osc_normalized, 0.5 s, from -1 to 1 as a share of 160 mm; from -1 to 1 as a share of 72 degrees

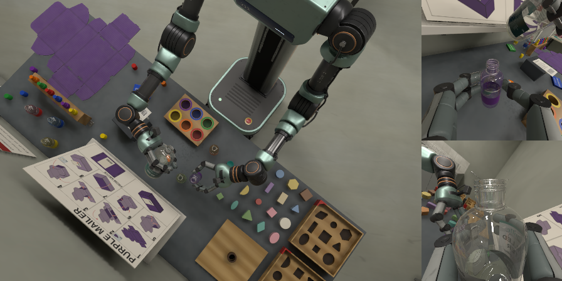R 680 48 284, 20 98 -3, 75 -13 65, 11, tips 0 -18 143, 12 10 143, -12 9 142. L 651 132 158, 60 -66 -45, -66 -73 19, 30, tips 0 24 144, 12 -24 146, -12 -24 146. Base. Camera 659 202 1303, -13 -10 -99, -62 78 0

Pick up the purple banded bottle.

[-0.005, 0.000, 0.001, -0.031, -0.203, 0.001, 1.00, 0.000, 0.000, 0.000, 0.000, 0.000, 0.000, 0.000, 0.000, 0.000, -0.342, -0.368, 0.331, -0.002, 0.231, -0.131, 0.75, 0.000, 0.000, 0.000, 0.000, 0.000, 0.000, 0.000, 0.000, 0.000, 0.000, 0.000, 0.000]
